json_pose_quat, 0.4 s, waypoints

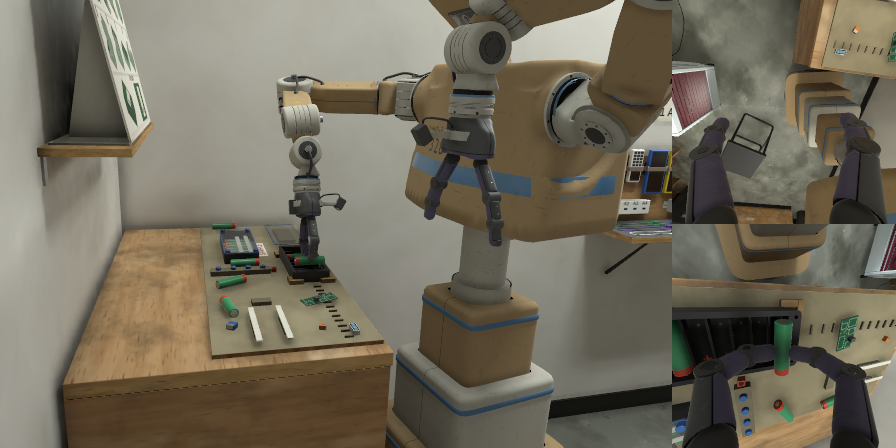R 335 -166 47, 5 31 -95, 15 94 31, 12, tips 0 -16 130, 0 13 131. L 279 254 233, 0 0 -100, 0 -100 0, 126, tips 0 75 146, 0 -74 147. Base. Camera 757 848 413, -42 -88 -25, -91 42 4
{"right": {"position": [0.335, -0.166, 0.047], "rotation": [0.014, 0.079, 0.984, 0.156], "gripper": 0.012, "thumb": [0.000, -0.016, 0.130], "index": [0.000, 0.013, 0.131]}, "left": {"position": [0.279, 0.254, 0.233], "rotation": [0.001, -1.000, 0.000, 0.001], "gripper": 0.126, "thumb": [0.000, 0.075, 0.146], "index": [0.000, -0.074, 0.147]}, "base": [0.000, 0.000, 0.000]}

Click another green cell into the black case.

{"right": {"position": [0.336, -0.165, 0.042], "rotation": [0.040, 0.080, 0.984, 0.155], "gripper": 0.000, "thumb": [0.000, -0.010, 0.127], "index": [0.000, 0.002, 0.125]}}
